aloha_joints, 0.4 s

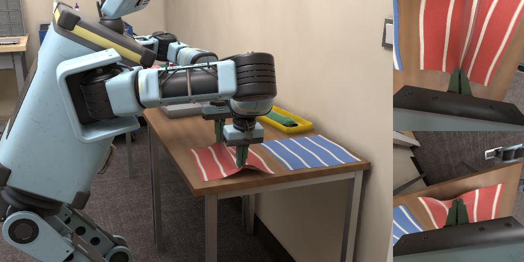R joints 130 31 -119 109 -85 58 -13, 467 -108 825, 0 14 -99, -100 5 1, 2. L joints 119 33 -104 105 -91 69 -22, 480 104 824, -1 -14 -99, -100 6 0, 2. Torso joints 382. Base. Camera -39 -1276 1381, 28 90 -34, 95 -30 -1
[2.069, 0.576, -1.814, 1.830, -1.583, 1.204, -0.382, 0.02, 2.273, 0.536, -2.072, 1.895, -1.486, 1.006, -0.230, 0.02, 0.382, 0.000, 0.000, 0.000]

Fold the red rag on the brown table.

[2.133, 0.562, -1.754, 1.761, -1.495, 1.287, -0.439, 0.02, 2.322, 0.539, -2.001, 1.810, -1.368, 1.105, -0.348, 0.02, 0.382, 0.000, 0.000, 0.000]
